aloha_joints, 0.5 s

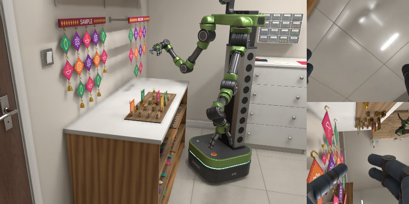R joints 67 27 105 78 -94 -150, 445 -519 1048, 50 82 -29, -86 51 -3, 30, tips 0 -24 145, 12 23 146, -12 23 147. L joints 41 32 51 -27 -114 -45, 441 593 634, 0 0 -100, -100 0 0, 126, tips 0 75 145, 12 -74 147, -12 -74 147. Torso joints 486. Base. Camera 1390 1824 1423, -35 -88 -32, -93 37 1
[0.713, 0.567, 0.897, -0.476, -1.985, -0.789, 1.00, 0.000, 0.075, 0.145, 0.012, -0.074, 0.147, -0.012, -0.074, 0.147, 1.164, 0.469, 1.832, 1.354, -1.634, -2.619, 0.23, 0.000, -0.024, 0.145, 0.012, 0.023, 0.146, -0.012, 0.023, 0.147, 0.486, 0.000, 0.000, 0.000]

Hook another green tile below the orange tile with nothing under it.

[0.712, 0.567, 0.896, -0.476, -1.985, -0.789, 1.00, 0.000, 0.075, 0.145, 0.012, -0.074, 0.147, -0.012, -0.074, 0.147, 0.904, 0.287, 2.153, 1.060, -1.580, -2.522, 0.23, 0.000, -0.024, 0.145, 0.012, 0.024, 0.146, -0.012, 0.024, 0.147, 0.486, 0.000, 0.000, 0.000]
